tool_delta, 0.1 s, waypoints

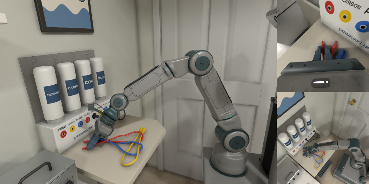R -228 408 608, -62 77 -18, -28 0 96, 12. Base. Camera 424, -2 29 96, 100 6 0

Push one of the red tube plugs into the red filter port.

R498500501500500499489 B501500499
